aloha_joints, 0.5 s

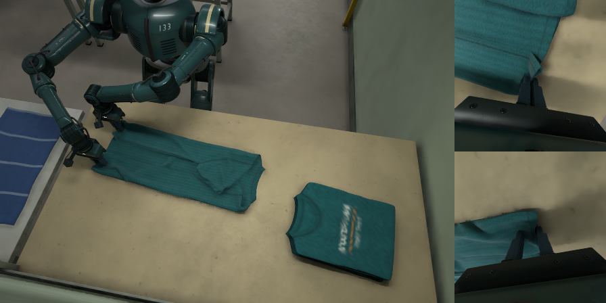R joints 78 34 -93 81 -93 72 51, 526 -155 815, 1 14 -99, -8 -99 -14, 27. L joints 90 -17 -110 75 -87 80 87, 363 -133 829, 4 16 -99, -8 -98 -16, 4. Torso joints 364. Base. Camera 967 458 1934, -47 -9 -88, -20 98 1
[1.566, -0.303, -1.916, 1.301, -1.520, 1.399, 1.515, 0.03, 1.365, 0.597, -1.630, 1.409, -1.623, 1.264, 0.887, 0.24, 0.364, 0.000, 0.000, 0.000]

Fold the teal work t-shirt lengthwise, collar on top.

[1.566, -0.304, -1.916, 1.298, -1.520, 1.400, 1.513, 0.00, 1.364, 0.581, -1.631, 1.405, -1.629, 1.263, 0.902, 0.11, 0.364, 0.000, 0.000, 0.000]
